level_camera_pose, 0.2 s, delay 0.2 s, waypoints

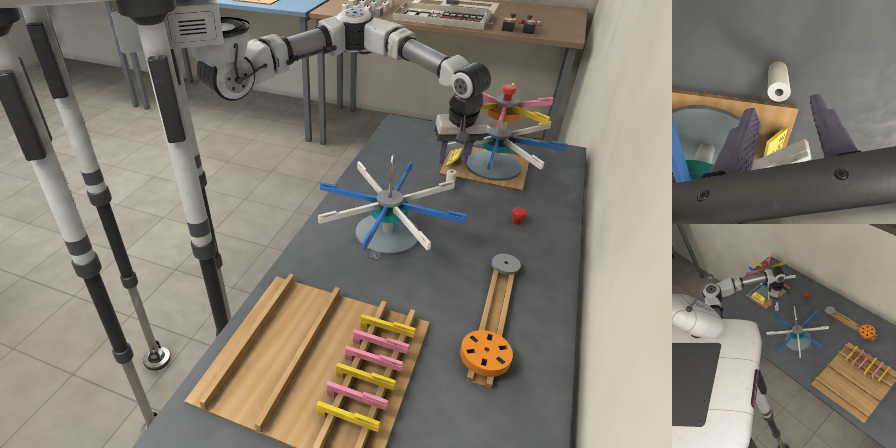R 292 646 1110, -1 98 20, -100 -1 -3, 48. Base. Camera 1538, 0 61 79, 100 1 0
R573661527499598520400499497048 B500500500

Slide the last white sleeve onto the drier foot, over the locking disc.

R574663527500598521400500500048
